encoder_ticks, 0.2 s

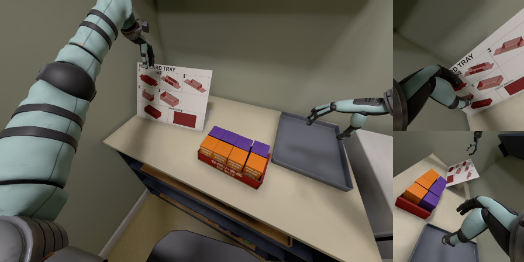R joints 50 67 -9 105 128 -101 15, 488 -261 234, 3 8 -100, 55 83 8, 62, tips 13 2 104, 18 77 106, 3 76 105. L joints 97 52 -43 37 100 -109 43, 668 372 307, -17 -2 -99, -98 -10 17, 36, tips 13 -15 105, 18 -64 105, 3 -64 105. Torso joints 236. Base. Head 14 39. Camera 145 23 512, 66 19 -72, 24 -97 -3
2612,2810,1941,3237,3505,899,2223,62,13,2,104,18,77,106,3,76,105,3157,2637,1554,2467,3181,813,2537,36,13,-15,105,18,-64,105,3,-64,105,236,0,0,2048,2211,2491

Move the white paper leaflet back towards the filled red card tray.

2612,2810,1941,3237,3505,899,2223,63,13,2,104,18,76,106,3,77,105,3157,2637,1554,2468,3181,812,2538,36,13,-15,105,18,-63,105,3,-64,106,236,15,46,1982,2210,2491
